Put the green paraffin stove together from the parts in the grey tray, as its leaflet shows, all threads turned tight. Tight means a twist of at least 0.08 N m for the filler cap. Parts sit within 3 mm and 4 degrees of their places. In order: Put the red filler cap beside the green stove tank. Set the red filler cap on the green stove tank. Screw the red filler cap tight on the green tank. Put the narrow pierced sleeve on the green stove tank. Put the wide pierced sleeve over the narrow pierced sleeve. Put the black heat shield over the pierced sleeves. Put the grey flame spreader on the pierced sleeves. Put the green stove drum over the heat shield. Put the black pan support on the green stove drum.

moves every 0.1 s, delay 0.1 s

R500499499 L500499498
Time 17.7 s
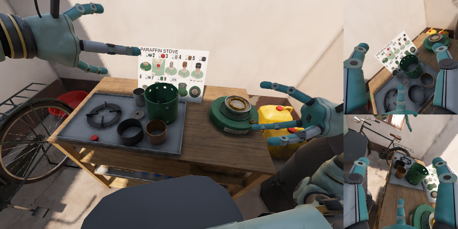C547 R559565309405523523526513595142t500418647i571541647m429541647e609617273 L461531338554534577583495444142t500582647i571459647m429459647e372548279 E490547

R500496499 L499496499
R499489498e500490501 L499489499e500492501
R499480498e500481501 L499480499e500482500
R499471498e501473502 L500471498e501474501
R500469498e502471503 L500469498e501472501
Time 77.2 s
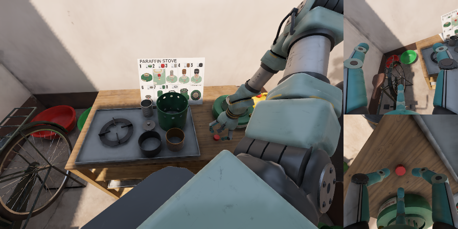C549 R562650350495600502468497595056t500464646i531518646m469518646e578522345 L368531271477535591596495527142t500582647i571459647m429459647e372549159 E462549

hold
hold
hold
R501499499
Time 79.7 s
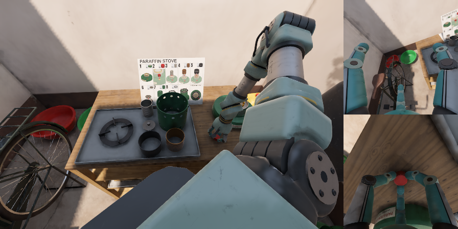C549 R562661350500600500468500595025t500480646i517509646m480511646e575533349 L368531270477535591596495526142t500582647i571459647m429459647e372549159 E462549

R501488499500502500500
R501478500500505500500
R503470501500510500500
R507469502500516500500
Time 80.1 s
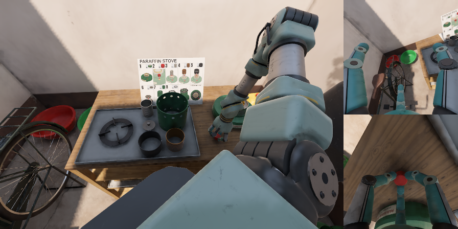C549 R562656350500600500471500596025t500480646i517509646m481511646e574527348 L368531270477535591596495526142t500582647i571459647m429459647e372549159 E462549

R513469505500520500500
R518470508500522500500
R522472511500522500500
R525474512500522500500
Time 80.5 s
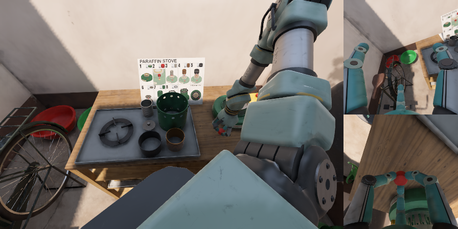C549 R567645353500600500496500600025t500480646i517509646m481511646e567515346 L368530270477534591596495526142t500582647i571459647m429459647e372549159 E462549

R526476513500522500500
R527477514500523500500e465493505
R528480514500523500500e482496502
R530482514500523500500e495498500
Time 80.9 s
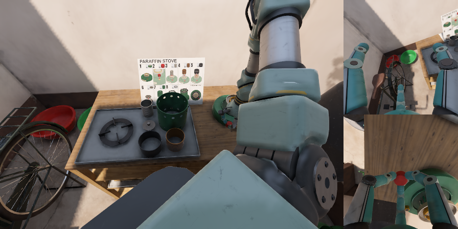C549 R576637358500600500524500597025t500480646i517509646m481511646e556511348 L368531270477535591596495526142t500582647i571459647m429459647e372549159 E462549

R532484514500523500500e501500500
R532485515500523500500e506501499
R532487515500523499500e511503499
R532489516500523499500e511506500
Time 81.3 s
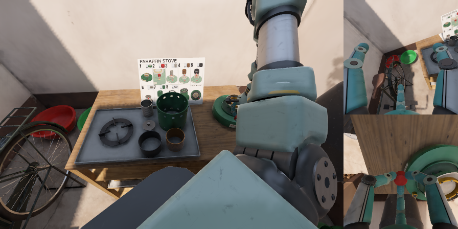C549 R587631364499600500551501586025t500480646i517509646m481511646e558511347 L368530270477535591596495526142t500582647i571459647m429459647e372549159 E462549

R533490516500522499500e510509502
R533492516500523500500e513512502
R534494516501523500500
R534498516501523500500
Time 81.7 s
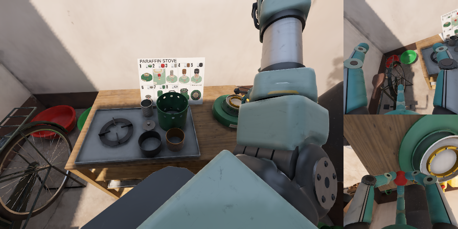C549 R599628370500600499573501568025t500480646i517509646m481511646e563515347 L368530270477535591596495526142t500582647i571459647m429459647e372549159 E462549

R533502516501522500500
R531506515500522500500e519523503
R526511512500521500500e521524502
R521515509500519500500e520522500
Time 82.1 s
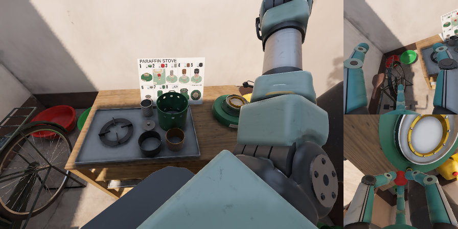C549 R611629376500600499589501545025t500480646i517509646m481511646e570523349 L368530270477535591596495526142t500582647i571459647m429459647e372549159 E462549

R513517506501515500500e515520500
R507515503501512499500e511516501
R502509501
R500503499
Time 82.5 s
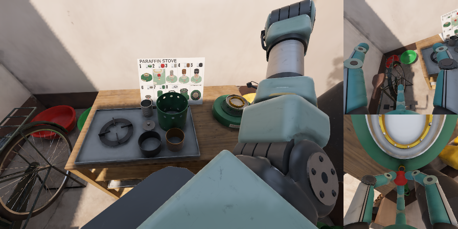C549 R615636378500600499596500527025t500480646i517509646m481511646e574529349 L368530270477535591596495526142t500582647i571459647m429459647e372549159 E462549

hold
hold
Ri481491490m518489490
hold
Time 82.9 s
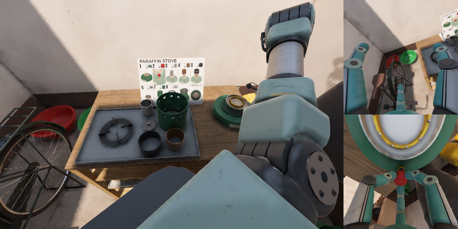C549 R615636379500600500596500526025t500480646i517509646m481511646e574529349 L368530270477535591596495526142t500582647i571459647m429459647e372549159 E462549

hold
R499504500
R498510501t500509496i488494494m513493494
R499515501e506513501
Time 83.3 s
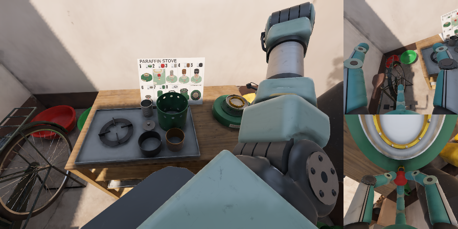C549 R615637379500600500596500526025t500480646i516510646m480511646e574530349 L368530270477535591596495526142t500582647i571459647m429459647e372549159 E462549

R500514501e507512500
R500512500500501501500e509511499
R500509499
R500507498
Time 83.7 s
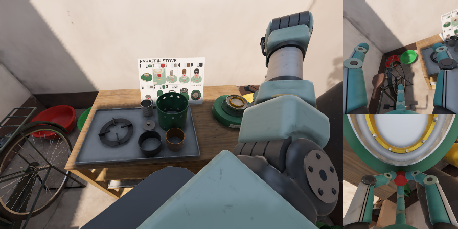C549 R615643380500600500597500526025t500480646i517510646m480511646e577534348 L368530270477535591596495526142t500582647i571459647m429459647e372549159 E462549

R500505498500501500500
R500502499500506500500
R500500499500513500500
R500499499500518500500e499502501
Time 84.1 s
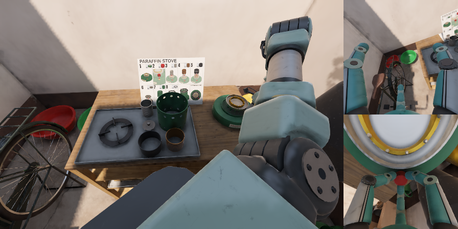C549 R615645380499600499598501522026t500480646i517510646m481511646e577536349 L368530270477535591596495526142t500582647i571459647m429459647e372549159 E462549

R500499499500518500500t500510495i486493493m514491493
R500499498501512500500
R500499498501506500500
Rt500510496
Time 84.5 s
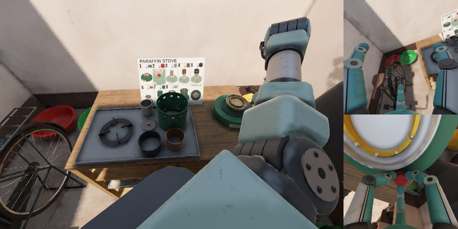C549 R615645380499600500600501503025t500480645i517510646m481511646e577536349 L368530270477535591596495526142t500582647i571459647m429459647e372549159 E462549

Rt500512495i484492492m516490492
Rt500513494i482491491m518489491
Rt500511495i486492493m514491493
R500498499t500503499i495497498m505497498
R500496499t500499500i501500500m499500500
R500492499t500498500i502501500m498501500e498494499
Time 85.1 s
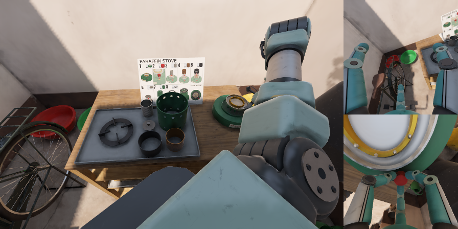C549 R615645380499600500600501502027t500479646i518510646m480512646e577535349 L368530270477535591596495526142t500582647i571459647m429459647e372549159 E462549

R500488498t500497500i503502500m497502500e498491499
R500484498t500497500m497502500e497489499
R499484498t500496500i504503500m498501500e497489499
R500487499t500496500e497492499
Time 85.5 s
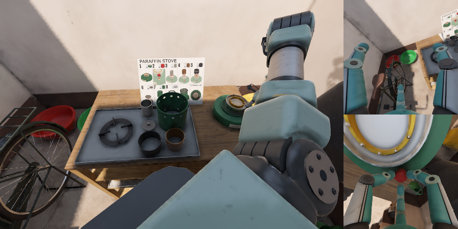C549 R615640379499600500600501502035t500476646i521512646m477513646e576532348 L368530270477535591596495526142t500582647i571459647m429459647e372549159 E462549

R500491499i503502500e497495500
Rt500498501m499500501e498499501
hold
hold
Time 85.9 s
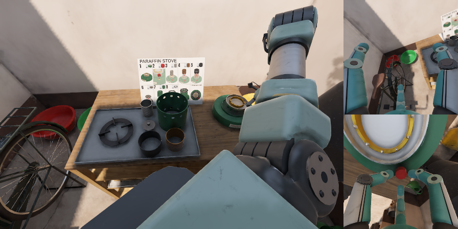C549 R615639379499600500600501502040t500472647i524514646m476514647e576530348 L368530270477535591596495526142t500582647i571459647m429459647e372549159 E462549

R500499499
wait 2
R500498499500500499500t500509500i494496501m508496500
R500498499500497499500t500512500i490494501m511494500
R500498499500479499500t500513500i490494500m511494500
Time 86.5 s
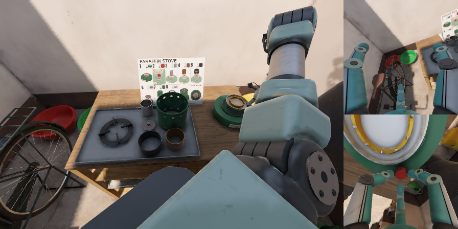C549 R615639380500600500600500503028t500479647i520511647m481511647e575530348 L368530270477535591596495526142t500582647i571459647m429459647e372549159 E462549

R500499499500459500500t500504499m506497499
R500499498499445500500t500506497i492496496m508496496
R500499498500442500500t500504500i497498500m504498500
R500498499500441500500t500503499i496498498m504497498
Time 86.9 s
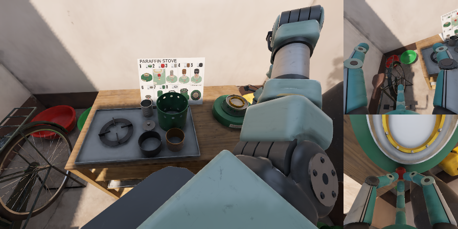C549 R615639380501600500582500558009t500488645i511506645m490506645e579529346 L368530270477535591596495526142t500582647i571459647m429459647e372549159 E462549

R500498499500441501500t500507497i490494495m510494495e507499496
R500498499500441500500t500500501i499499501m500500501e502500499
R500499498500441500500t500502500i497498499m503499499e498502502
R500499499500440500500t500503499i497499498m504498498e499501501
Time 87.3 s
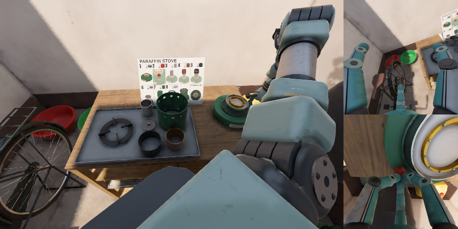C549 R615639380500600500521500598003t500490646i508504645m493504645e581528345 L368530270477535591596495526142t500582647i571459647m429459647e372549159 E462549

R500498499500440500500t500501500i499500500m501499500e497501502
R500498499500440500500t500498501i502502502m497502502
R501498498500441500500e499501501
R500499498500441500500e498501501
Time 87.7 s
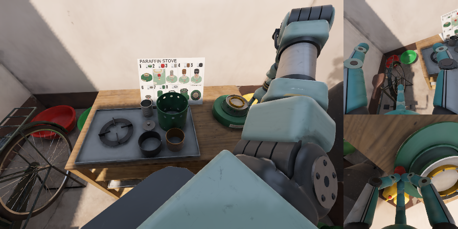C549 R615639380500600500448500585004t500490646i508505646m491505646e582528345 L368530270477535591596495526142t500582647i571459647m429459647e372549159 E462549

R500498499500441500500t500499501e497501502
R500499499500440500500e498501501
R500498499500440500500e498500501
R500498498500441500500e499499500
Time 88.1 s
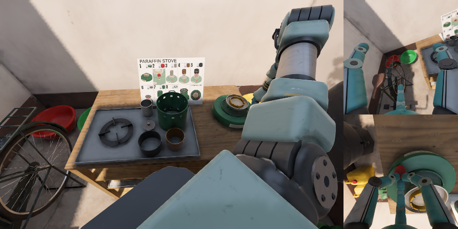C549 R615639380500600500404500527006t500489647i509506646m491505646e581529345 L368530270477535591596495526142t500582647i571459647m429459647e372549159 E462549

R500499498500444500500e501501500
R500506498500462500500
R500513499500485500500
R500511499500518500500
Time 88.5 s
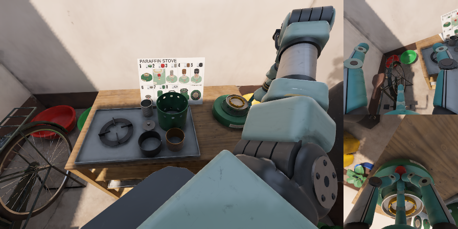C549 R615641380500600499403500477006t500489647i509506646m491505646e582530345 L368530270477535591596495526142t500582647i571459647m429459647e372549159 E462549

R500505500500544500500
R500502499500561500500
R500502498500566500500i501500501
R500503498500567500500m499500501e489507507
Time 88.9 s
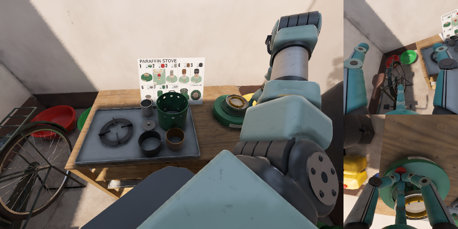C549 R615642380501600500412501548005t500489646i509505646m491505646e578533348 L368530271477535591596495526142t500582647i571459647m429459647e372549160 E462549

R499503498500567500500e493506505
R499503498500568501500i501501501e497504502
R499503498501568501500e499503501
R499503498501567501500t500499501i502502501e501502500
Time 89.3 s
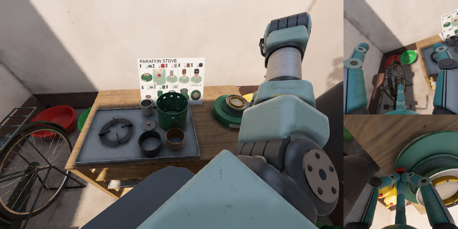C549 R615642380501600500466500594005t500490646i509504646m491505646e576534349 L368530271477534591596495526142t500582647i571459647m429459647e372549160 E462549

R499503498500567500500e501502500
R499503498500567501500t500498501m499500501e500503501
R499503499500568501500i503502501m499500501e499503501
R499503499500567501500e500504501
